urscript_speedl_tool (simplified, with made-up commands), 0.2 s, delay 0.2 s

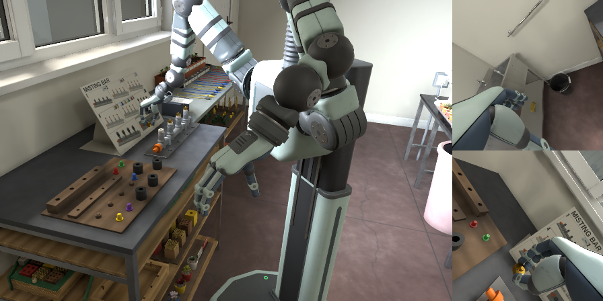R -267 502 1274, -2 100 0, -99 -2 13, 13, tips 13 25 104, 20 52 106, 6 50 105, -8 36 47. L 19 317 491, 0 100 0, 91 0 42, 81, tips 13 10 103, 18 -89 104, 3 -89 105, -11 -90 102. Base. Camera 662, 2 43 90, 100 -5 0

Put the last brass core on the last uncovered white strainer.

right: speedl(in_tool([-0.135, -0.024, 0.026, 0.00, -0.03, 0.23]), a=5)
right: rq_move(255)
right: set_thumb([0.000, 0.000, 0.000])
right: set_index([0.000, 0.000, 0.000])
right: set_middle([0.000, 0.000, 0.000])
right: set_ring([0.000, 0.000, 0.000])
left: speedl(in_tool([0.000, 0.000, 0.000, 0.00, 0.00, 0.00]), a=5)
left: rq_move(0)
left: set_thumb([0.000, 0.000, 0.000])
left: set_index([0.000, 0.000, 0.000])
left: set_middle([0.000, 0.000, 0.000])
left: set_ring([0.000, 0.000, 0.000])
set_base([0.000, 0.000, 0.00])
